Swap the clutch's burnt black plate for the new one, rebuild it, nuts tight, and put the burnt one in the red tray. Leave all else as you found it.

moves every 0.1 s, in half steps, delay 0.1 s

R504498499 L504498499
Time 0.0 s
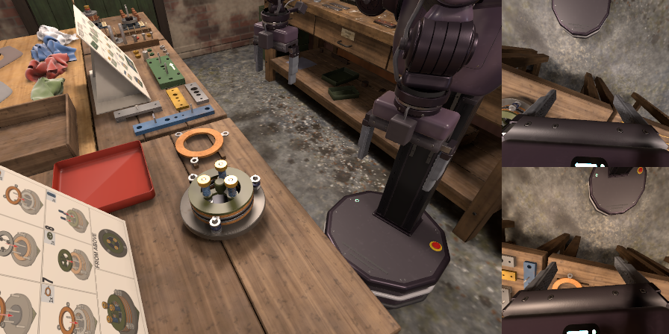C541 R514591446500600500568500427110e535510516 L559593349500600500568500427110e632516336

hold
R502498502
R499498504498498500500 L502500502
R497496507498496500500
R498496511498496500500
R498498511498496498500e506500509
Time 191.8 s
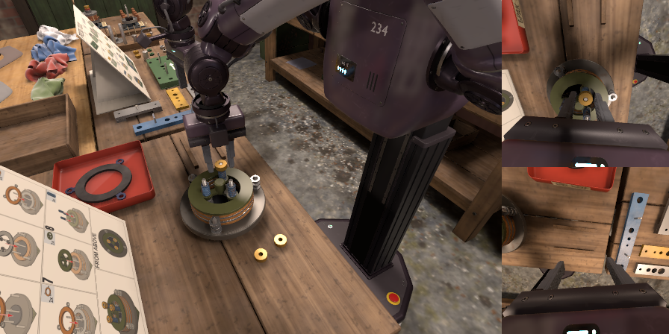C541 R458594434500600500441500581080e493517499 L480607372500600500589500546034e535503329

L504500497500402500500
L502500500500402500500e487522488
L502498500500402500500
L502498500500402500500
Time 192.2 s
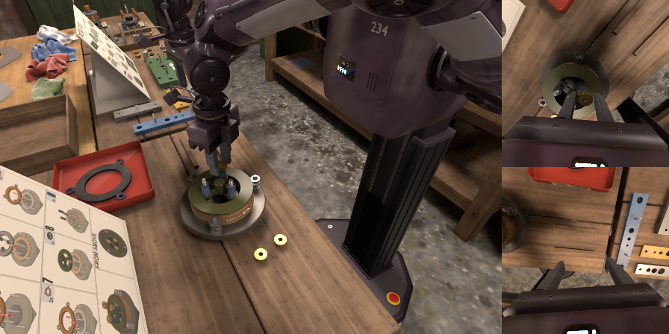C541 R458594434500600500441500581080e493517499 L480607372500600500523500597034e533508325

L504500499500402500500
L504500499500402500500
L504498499500400500500
L502498500498400500500e492516500
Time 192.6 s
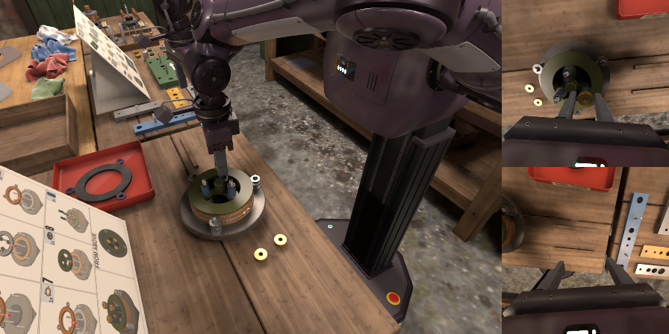C541 R458594434500600500441500581080e493517499 L480607372500600500449500586034e531515321

L502500500498408500500e497500507
L504500499500444500500
L504498499
hold
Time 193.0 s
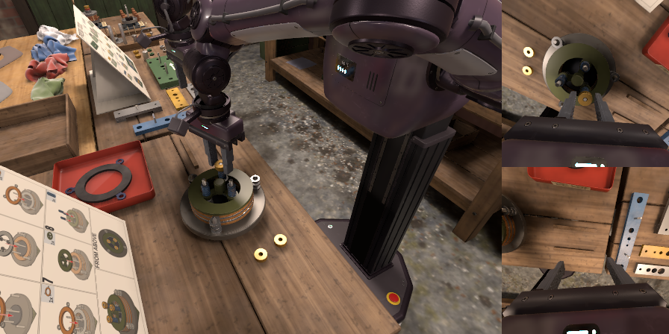C541 R458594434500600500441500581080e493517499 L480607372500600500423500564034e530515321

hold
L504500499500458500500e498504500
L504498499500414500500e499500504
L502498500500402500500e498502502
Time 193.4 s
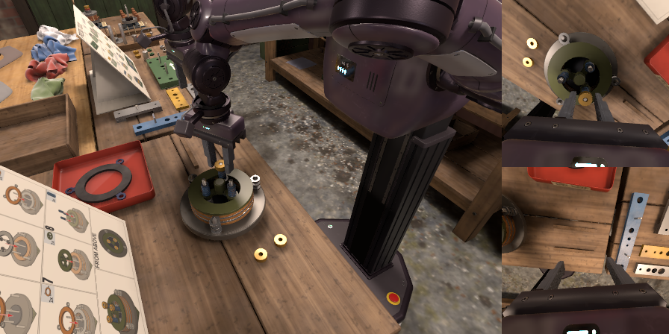C541 R458594434500600500441500581080e493517499 L480607372500600500407500536034e531515321

L502498500500402500500e498500502
L504500499500402500500e498500502
L504500499500408500500e499498504
L504498499500444500500
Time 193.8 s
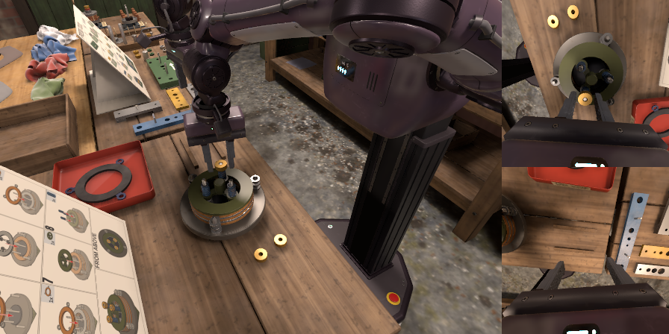C541 R458594434500600500441500581080e493517499 L480607372500600500409500459034e531515321

L502498500500482500500
hold
hold
L504498497500504500466
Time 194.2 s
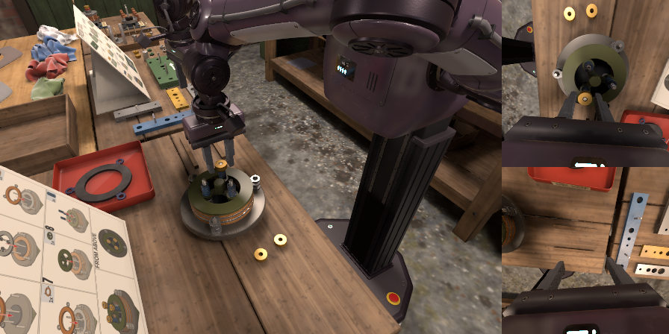C541 R458594434500600500441500581080e493517499 L480607372500600500410500456034e530515322

L504498497500514500500
L504498499500540502500
L504500499500566502500
L502498500500576500500e505480517
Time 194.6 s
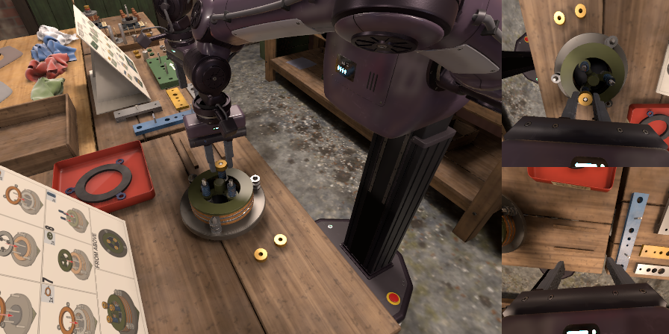C541 R458594434500600500441500581080e493517499 L480607372500600500400500492026e531513322

L502498500500574500500
L502498500500556500500
L502498500500536500500
L502498500500528500500
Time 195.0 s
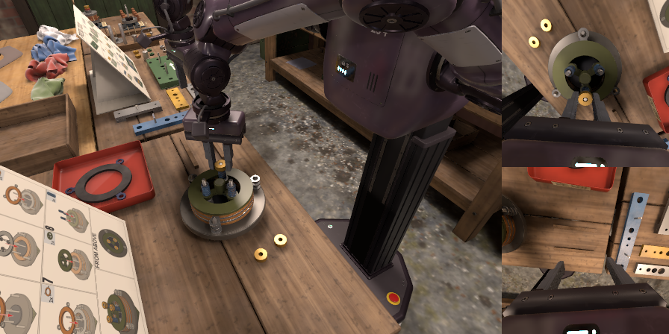C541 R458594434500600500441500581080e493517499 L480607372500600500404500527026e532510324

L502498500500526500500
L502498500500526500500
L502498500500530500500
L502498500500548500500e505484513
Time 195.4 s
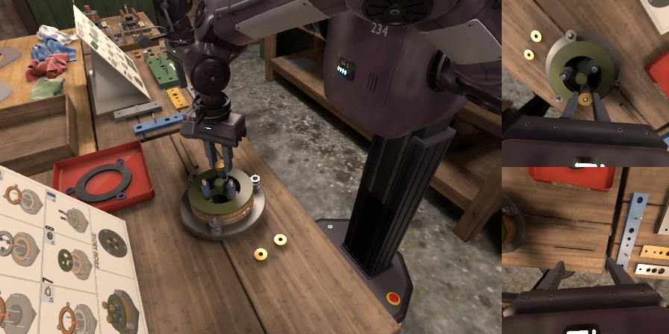C541 R458594434500600500441500581080e493517499 L480607372500600500412500548026e533508325

L502498500500568500500
L502498500500576500500
L502498500500578500500
L502498500500580500500
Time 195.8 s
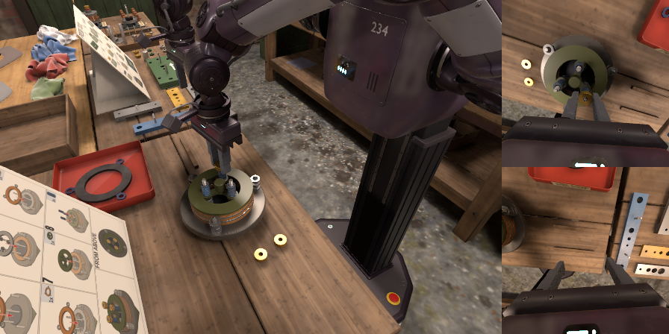C541 R458594434500600500441500581080e493517499 L480607372500600500458500591026e535504329

L502498500500580500500e509480523
L502498500500578500500
L502498500500578500500
L502498500500580500500
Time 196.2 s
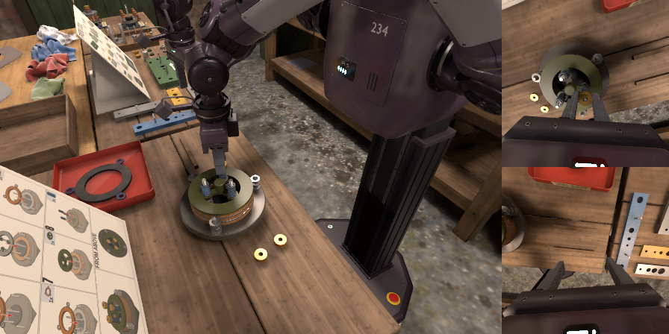C541 R458594434500600500441500581080e493517499 L480607372500600500518500598026e537500333

L502498500500578500500
L502498500500578500500e509482527
L502498500500576500500
L502498500500556500500
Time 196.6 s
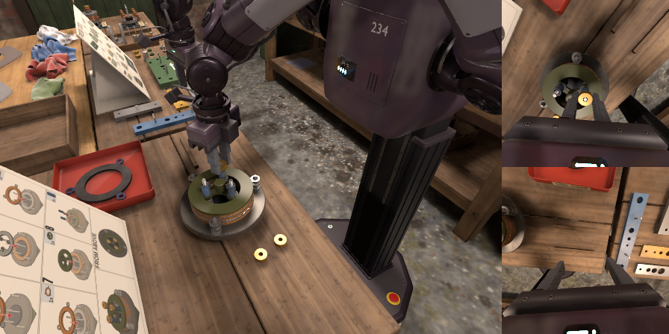C541 R458594434500600500441500581080e493517499 L480607372500600500565500576026e539496338

L502498498500536500500e497504496
L502498498500528500500
L502498500500526500500
L502498500500526500500
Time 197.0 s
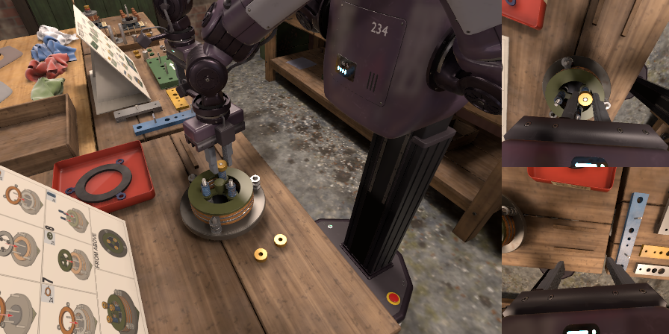C541 R458594434500600500441500581080e493517499 L480607372500600500583500556026e539496339

L502498500500526500500e495504497
L502498500500526500500
L502498500500528502500e497504496
L504498497500528502500
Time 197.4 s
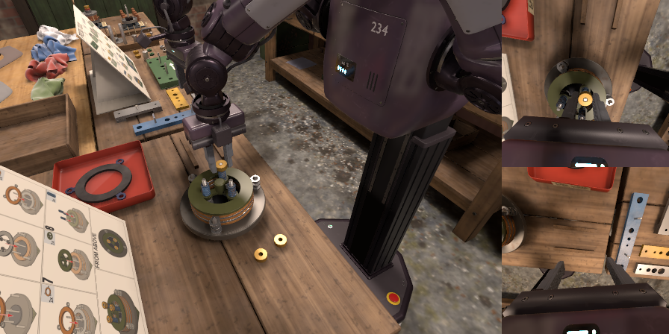C541 R458594434500600500441500581080e493517499 L480607372500600500591500541026e539496338

L504498497500528500500
L504498497500526500500e496504501
L502498498500530500500
L502498500500548500500e497500505
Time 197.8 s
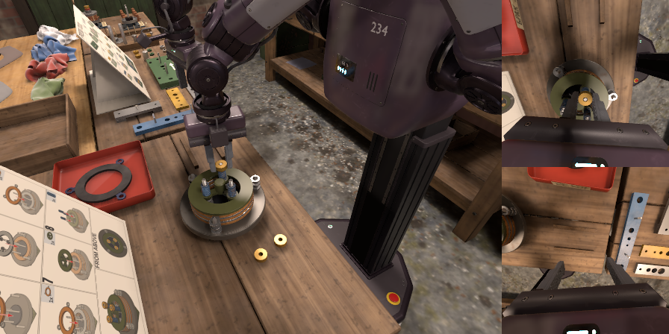C541 R458594434500600500441500581080e493517499 L480607372500600500598500519025e539496338

L502498500500568500500e496504501
L502498500500578500500e496504501
L502498500500488500500e496502503
hold
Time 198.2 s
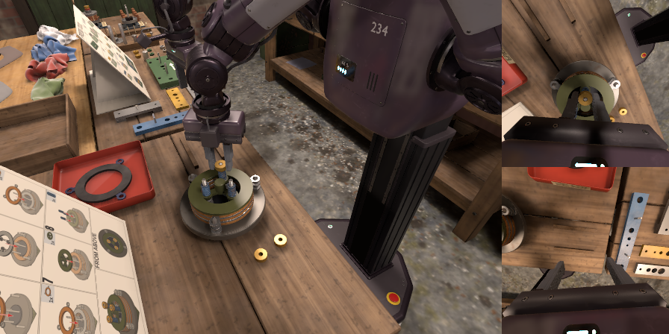C541 R458594434500600500441500581080e493517498 L480607372500600500600500494025e539496338

hold
hold
hold
L502500500500512502500
L502500500500526502500e498502500
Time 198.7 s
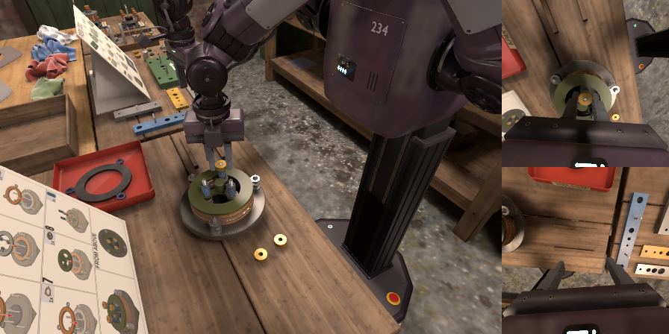C541 R458594434500600500441500581080e493517499 L480607372500600500600500495025e539496338

L502500500500536502500e495506495
L502498500500492500500e497502505
hold
hold
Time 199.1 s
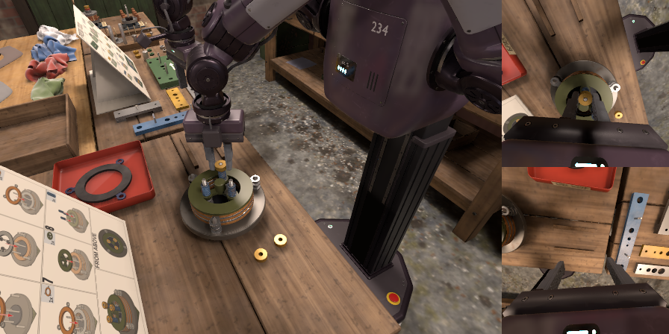C541 R458594434500600500441500581080e493517498 L480607372500600500600500496025e539496338

hold
hold
L502498500500500500516
hold
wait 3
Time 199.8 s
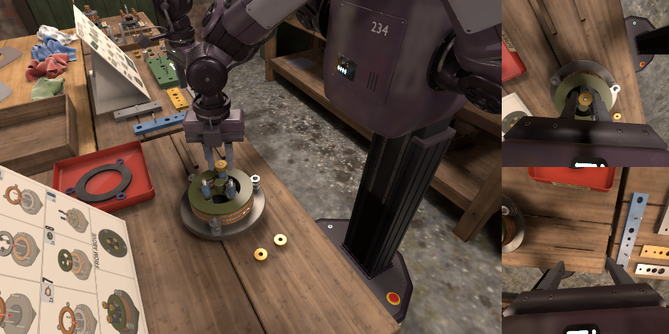C541 R458594434500600500441500581080e493517499 L480607372500600500600500496040e539496339

hold
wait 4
L504500497
hold
hold
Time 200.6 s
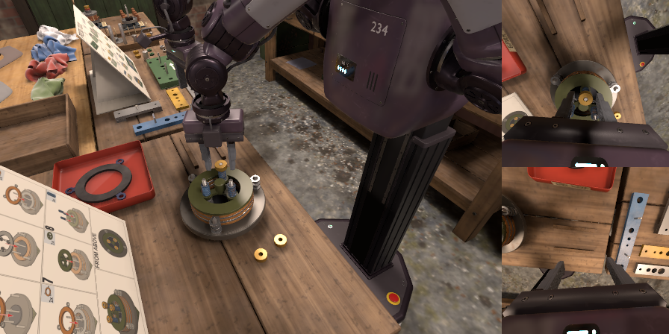C541 R458594434500600500441500581080e493517499 L480607372500600500600500496040e539496338

hold
L504480499
L504464497500496502503
L508464488500484502500
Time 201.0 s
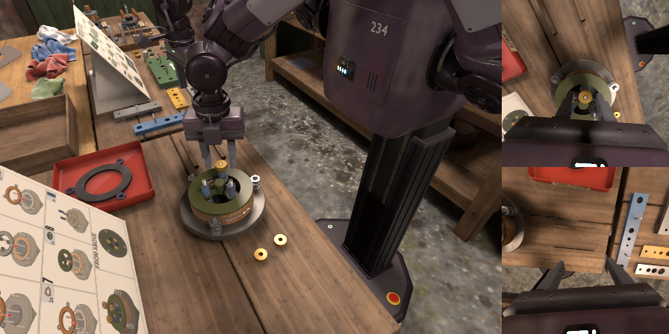C541 R458594434500600500441500581080e493517499 L480603372500600500600500497040e541494338

L516474476502468500500
L521486461502444500500
L526496448500424500500
L531500439500414498500
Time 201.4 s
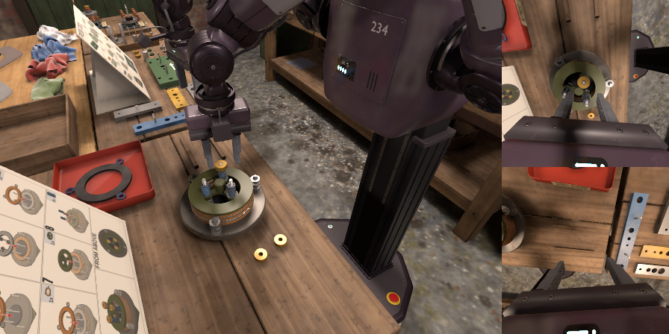C541 R458594434500600500441500581080e493517498 L484600362500600500589500545043e545493328

L533500438500408498500
L533500438500406500500e526510444
L534498436500406500500
L534498436500406500500
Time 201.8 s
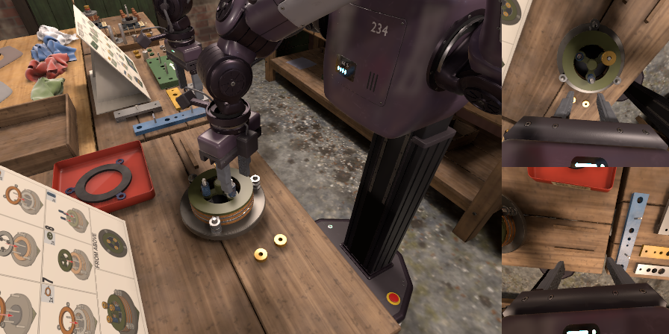C541 R458594434500600500441500581080e493517499 L491600348500600501536499593043e552496315

L535502438500406500500
L531512441500406498500
L528526446500406498500e513544444
L522550459498414500500
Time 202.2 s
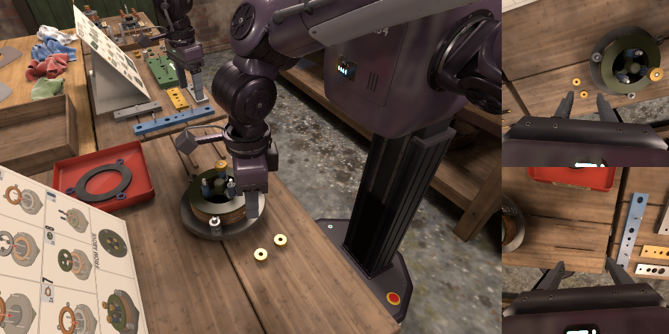C541 R458594434500600500441500581080e493517499 L498604336500600501466499594043e558503301

L515572471498426500500
L509582486500440500500
L505580497500454500500e469566478
L502564500500470500500e474560481
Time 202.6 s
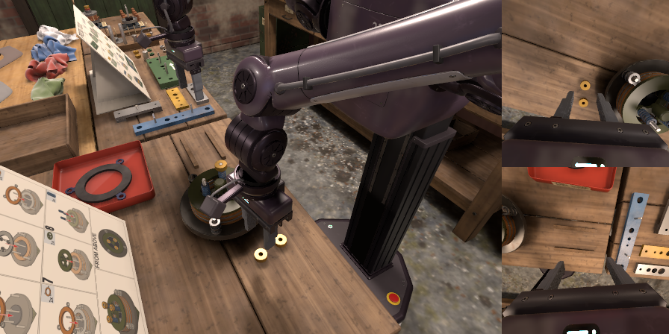C541 R458594434500600500441500581080e493517499 L499620333500600500432500573043e553516294

L502542500500480500500e482536491
L504520499e490512500
hold
hold
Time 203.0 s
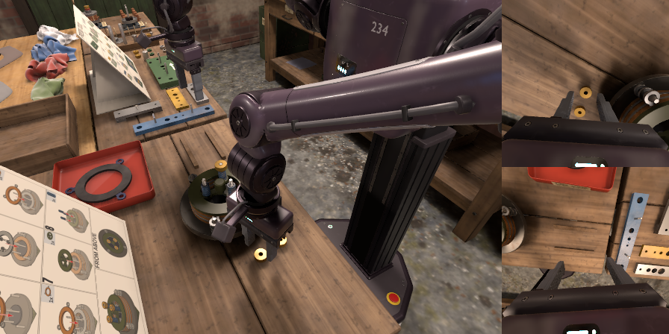C541 R458594434500600500441500581080e493517499 L499626333500600500426500567043e551520293

hold
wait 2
L500512500
L500528500
L502532500
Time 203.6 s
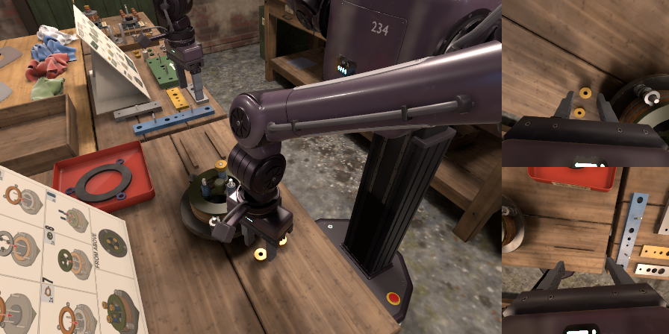C541 R458594434500600500441500581080e493517499 L499628333500600500426500567043e550522294

L502528500
L502516500
hold
hold
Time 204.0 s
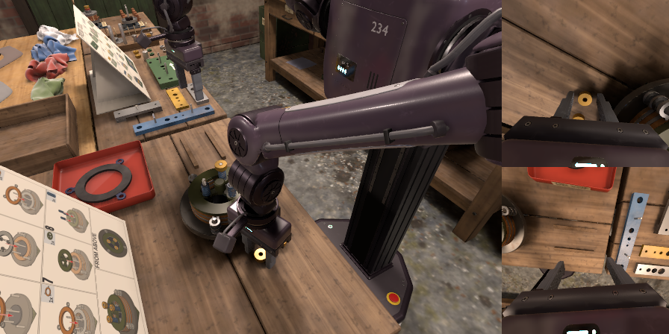C541 R458594434500600500441500581080e493517499 L498633333500600500426500567043e548524294

L504500499500498502460
L504500499500498502460
L502500500500500500460
L502498500
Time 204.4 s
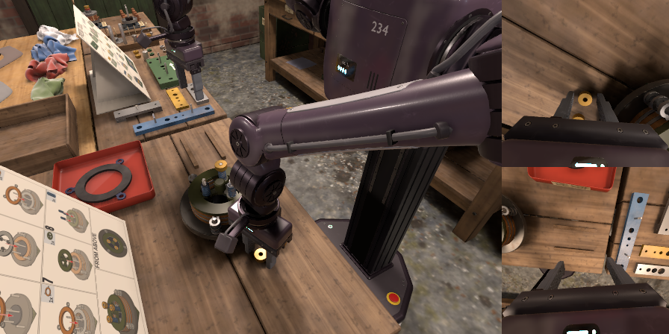C541 R458594434500600500441500581080e493517499 L499633333499600500425499566043e549524293

L502498500500500500462
hold
hold
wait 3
L504478499500492500500
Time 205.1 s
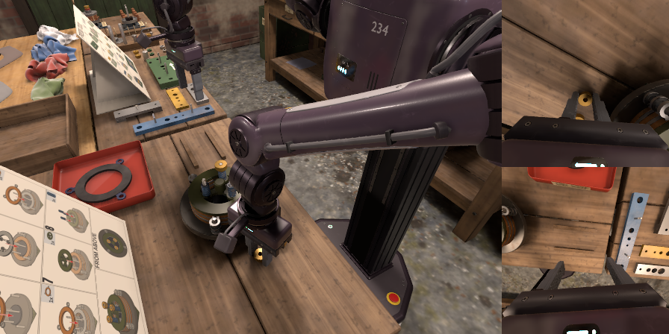C541 R458594434500600500441500581080e493517499 L499633333500600500425500567026e549524293

L504454499500480500500
L502430500500468500500
L502410500500460500500e525464501
L501400504500452500500e525460505
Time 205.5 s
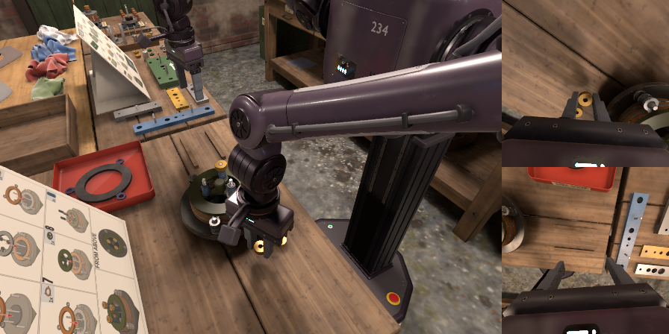C541 R458594434500600500441500581080e493517499 L499619333499600500412499548026e554518292

L496402509500442500500e516466511
L484418520500426498500e496470521
L469438531502414498500e477466537
L460464543502406500500e460480543
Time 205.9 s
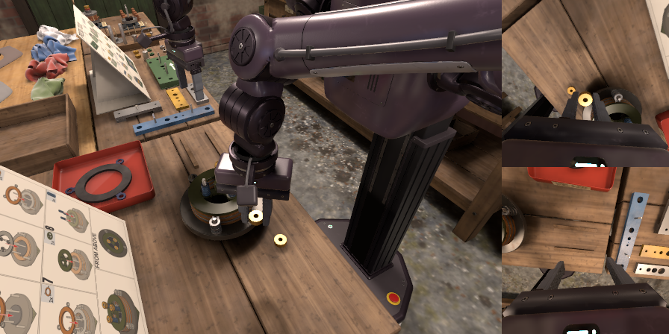C541 R458594434500600500441500581080e493517499 L495601337500600500400500494026e555510297

L453484550500402500500e451488549
L452496554500400500500e445500550
L452498554500400500500e447502551
L451498553500400502500e450504555
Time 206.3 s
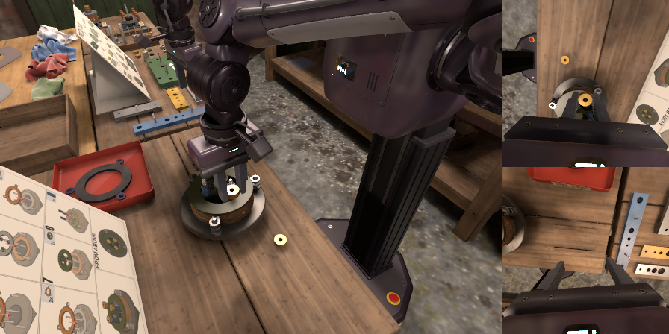C541 R458594434500600500441500581080e493517499 L483599349500600500432500427026e543509308

L451498551500404502500e454506556
L458498545500414502500e460506553
L467500537500430502500e465512542
L480508524502454502500e474518524
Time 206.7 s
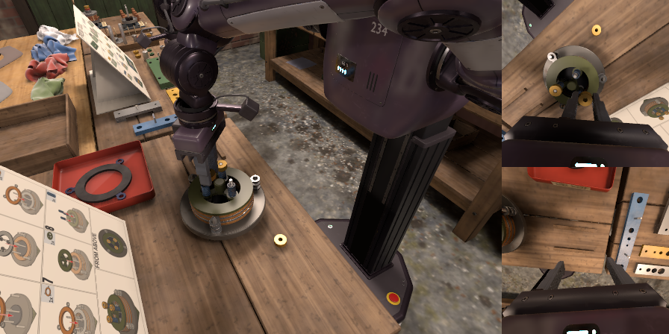C541 R458594434500600500441500581080e493517499 L474598358500600499485499401026e535510319

L492516510502476500500
L498514502
L504510499
L504504499
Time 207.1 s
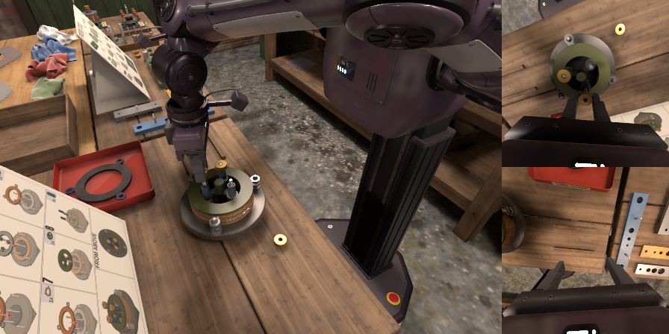C541 R458594434500600500441500581080e493517499 L472602361500600500502500400026e532513320

hold
hold
hold
L505500497
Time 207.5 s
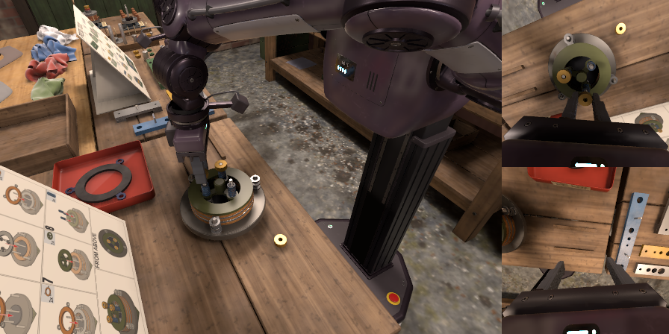C541 R458594434500600500441500581080e493517499 L472602361500600500501500400026e532513320

L507502496
L506506499
L504506499
L502508500
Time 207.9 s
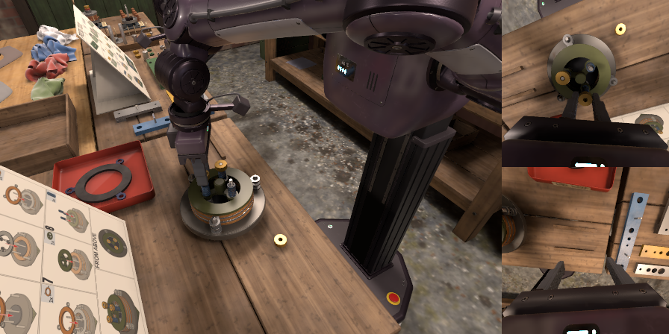C541 R458594434500600500441500581080e493517499 L472603361500600500501500400026e532514319

L502510500
L502510500
L504508499500506502500
L504504497500544502500
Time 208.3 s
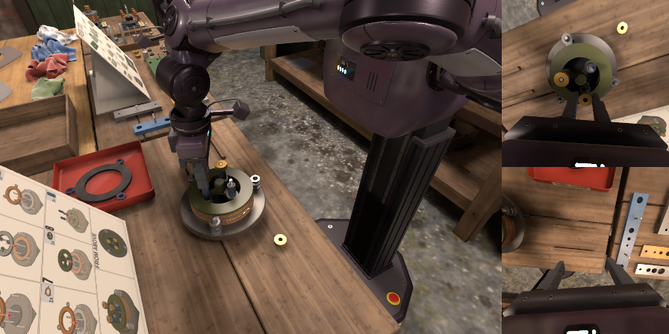C541 R458594434500600500441500581080e493517499 L472606361500600500500500400026e532515319

L502502498500586500500e504480518
L502504498498604500500
L502504498500608500500
L502504498500608500500e505476524
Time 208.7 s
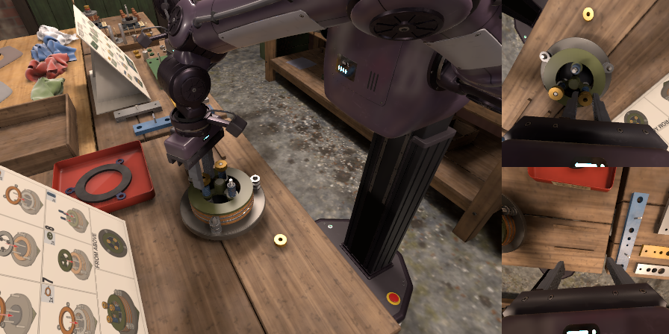C541 R458594434500600500441500581080e493517499 L472606361500600501426500433026e533510322

L502504498498608500500
L502504498498608500500
L502504498500608502500e507476527
L502504498500608502500
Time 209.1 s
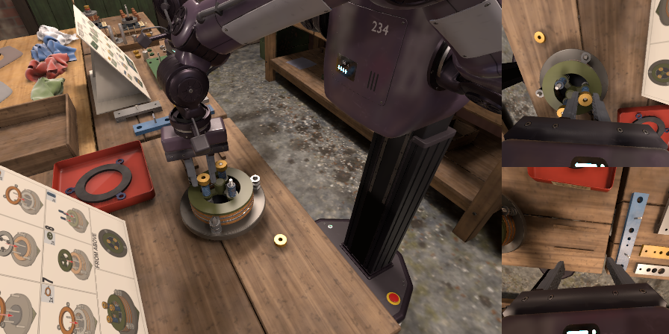C541 R458594434500600500441500581080e493517498 L472606360500600501400500509026e535504328

L502504498498606500500e502488522
L502504500498606502500e499496515
L502504500500608502500e498500509
L502504500500608500500e495504503
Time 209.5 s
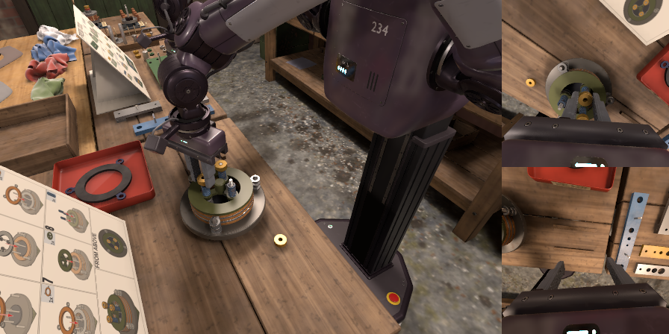C541 R458594434500600500441500581080e493517498 L472606361500600500439500579026e536501331

L502504500500608502500e494504501
L502504500500608502500e496502503
L502504500500608500500e495506503
L502504500500608500500e496508499
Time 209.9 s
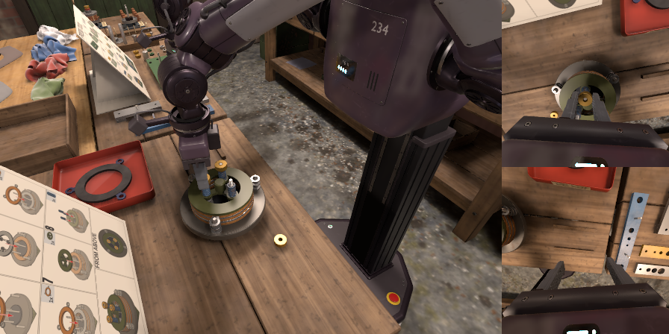C541 R458594434500600500441500581080e493517499 L471606361500600500506500600026e536501331

L504504499500608502500e496506499
L504504499500608502500e496504501
L504504499500608500500e495504503
L504504499500608500500e495504505
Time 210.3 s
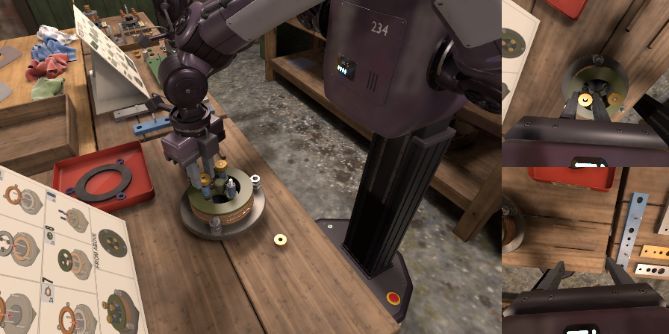C541 R458594434500600500441500581080e493517498 L472606361500600500577500563026e536501331

L504504499500606500500e496504503
L504504499500606500500e496504503
L504504499500608500500e496502503
L504504497500608502500e497502505
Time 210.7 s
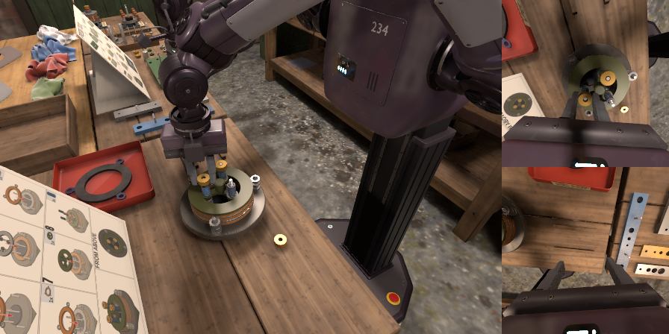C541 R458594434500600500441500581080e493517498 L472606361500600500599500487026e536501332

L504504497500608502500
L504504497498608500500
L504504497498600500500
L504504497500562502500
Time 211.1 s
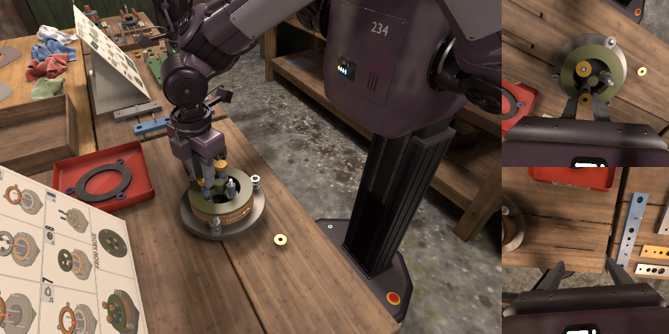C541 R458594434500600500441500581080e493517498 L472606361500600500555500417026e538497336

L504504497500522500500
hold
hold
L502500498500496500514
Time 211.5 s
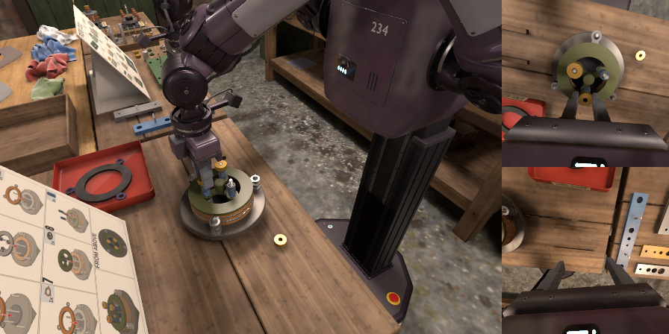C541 R458594434500600500441500581080e493517498 L472606361500600500552500414026e538497337

L502500498500484500508
L502498498500448500500
L502498498500412500500
L502500498500396500500
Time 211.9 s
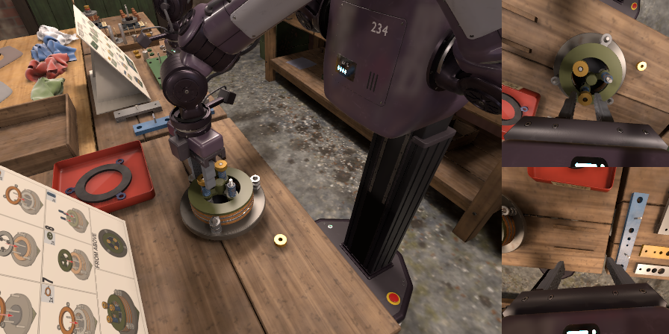C541 R458594434500600500441500581080e493517498 L472606361500600500586500448039e537499334

L502500500500392500500
L504498501500394500500
L504498499500394500500
L502498500500394502500
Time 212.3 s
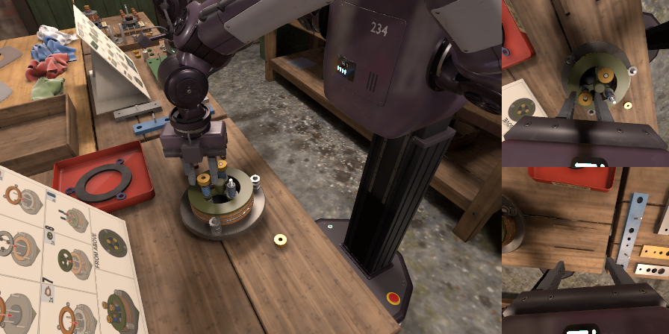C541 R458594434500600500441500581080e493517499 L472606361500600500596500528034e535504327

L502500500500394502500
L504500497500392500500
L504498499500392500500
L504498499500394500500
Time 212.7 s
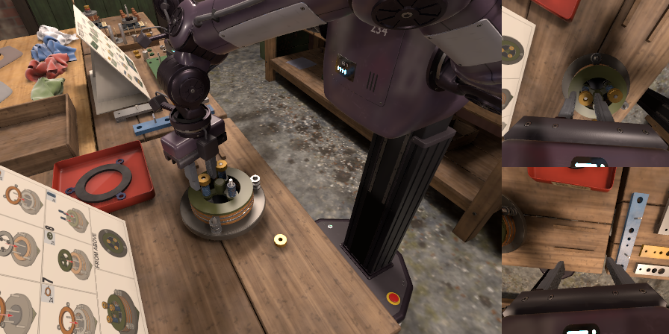C541 R458594434500600500441500581080e493517499 L472606361500600500553500585034e533511322

L504500499500394500500
L502500500500394500500
L502498500500394500500e493514497
L504498499500394500500e496504503
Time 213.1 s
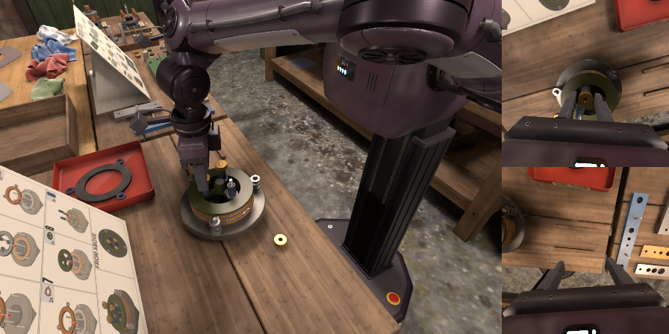C541 R458594434500600500441500581080e493517499 L472606361500600500473500596034e531516319

L504500499500394500500e499498504
L504500499500394500500e496502503
L504498499500394500500e496502503
L502500500500392500500e499500504
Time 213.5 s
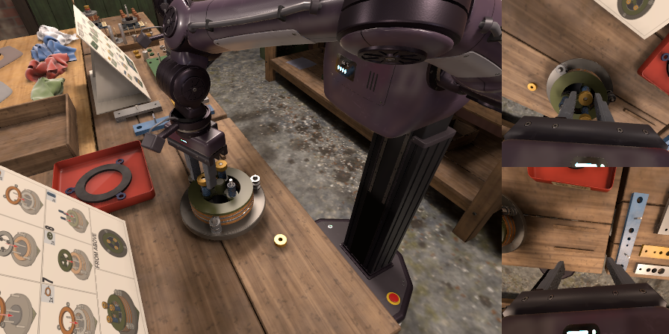C541 R458594434500600500441500581080e493517499 L472606361500600500407500537034e531516319

L502500500500392500500e496506503
L502498500500394500500e496504503
L504498499500394500500e498504500
L504498499500392500500e498500502
